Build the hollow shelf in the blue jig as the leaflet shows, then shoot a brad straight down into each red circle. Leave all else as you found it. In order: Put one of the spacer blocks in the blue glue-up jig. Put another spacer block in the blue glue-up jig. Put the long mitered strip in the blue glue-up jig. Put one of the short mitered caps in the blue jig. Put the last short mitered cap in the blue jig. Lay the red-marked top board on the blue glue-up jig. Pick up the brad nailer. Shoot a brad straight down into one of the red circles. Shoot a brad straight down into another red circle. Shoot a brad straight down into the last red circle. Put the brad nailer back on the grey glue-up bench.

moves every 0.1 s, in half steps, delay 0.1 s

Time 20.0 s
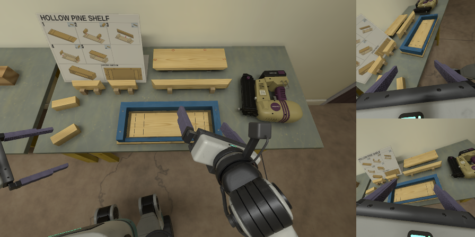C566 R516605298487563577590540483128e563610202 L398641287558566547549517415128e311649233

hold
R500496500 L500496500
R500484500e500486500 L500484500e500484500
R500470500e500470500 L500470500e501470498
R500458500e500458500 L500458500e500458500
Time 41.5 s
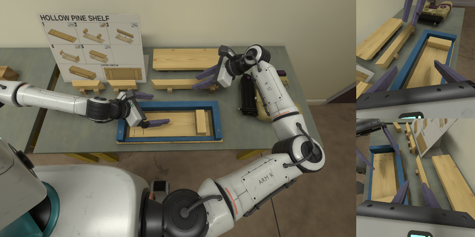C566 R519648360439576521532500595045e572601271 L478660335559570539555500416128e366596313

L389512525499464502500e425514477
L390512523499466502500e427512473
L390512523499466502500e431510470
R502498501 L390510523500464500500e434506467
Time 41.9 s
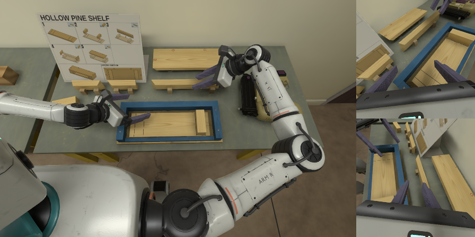C566 R519648360439576521532500595045e571601272 L453662340547571553575500433128e350599308

L388508523500464500500
L388508521499466502500
L388510521499466502500
L388510521500464500500e448504456
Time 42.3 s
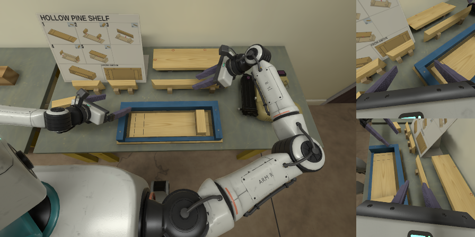C566 R519648360439577521532500595045e571601272 L429664344532571563589500455128e335601300

L388508521500464500500e452494457
R502500501 L388508521499466502500
L389508519499466502500
L389510519500466500500
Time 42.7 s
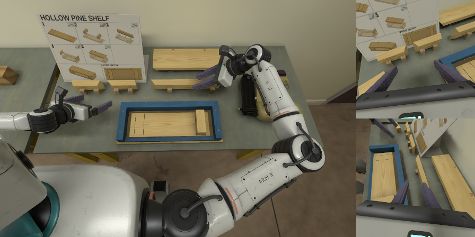C566 R520648360439577521532500595045e571601272 L404665349514571569598500480128e324601290

L387510518500466500500e469496456
L387508518499464502500e471492461
R502500501 L391506517499466502500e475496462
L396508515500468500500e481496465
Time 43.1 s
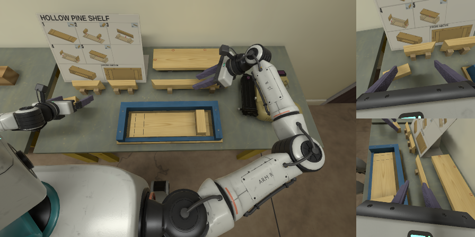C566 R520648360439576521532500595045e571601272 L380667353496571570600500506128e316601279

L411508513502472501500
L433504510501478502500
R500500500500502500500 L461502506500488500500
L483502501500494500500
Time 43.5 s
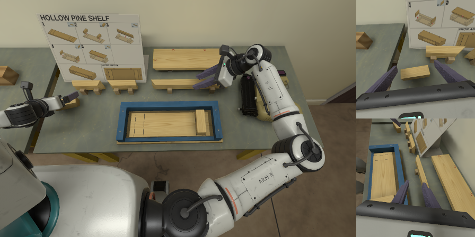C566 R520648360439577521533500595045e571601272 L363669355482571569597500525128e312600273

L494500500
R502500501
hold
hold
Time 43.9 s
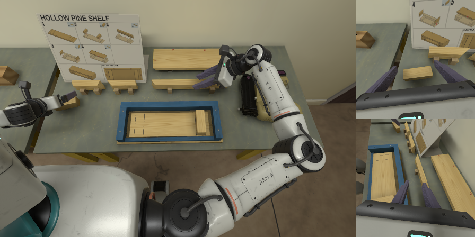C566 R520648360439577521533500594045e572601271 L361669355481571568597500526128e312600272

L502518499
L502536499
L502544501
L500540500
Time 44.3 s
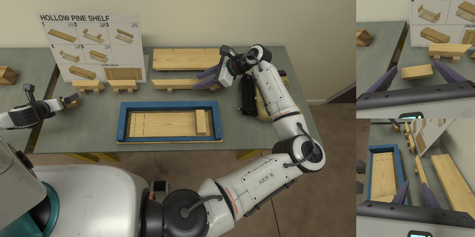C566 R520648360439577521533500594045e572601271 L361674355481571568597500526128e312602273

L501532498
L501524498
L500514500
hold
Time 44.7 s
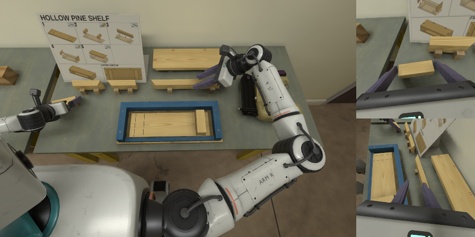C566 R520648360439577521533500594045e572601271 L361680355481571568597500526128e313605274

hold
L500498500500500500470
hold
hold
L500500500
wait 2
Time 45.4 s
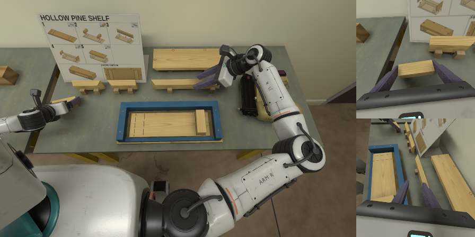C566 R520648360439577521533500594045e572601271 L361680355481571568597500526109e313605274

hold
hold
L500474500e496482499
L504448501500502500500
L520428495500510500500
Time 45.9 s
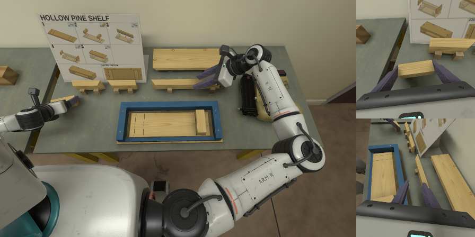C566 R520648360439577521533500594045e572601271 L361678355482571568597500526109e313604274

L538424490500520500500
L554446486500528500500
L564474485500534500500
L569492482500536500500
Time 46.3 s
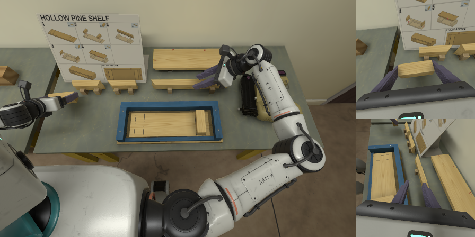C566 R520648360439576521533500594045e572601271 L371664353493571570600500509109e311599271

L569498482501536498500e502496501
L570500480501536498500e501494502
L570498480500538500500e503494505
L570500478500538500500
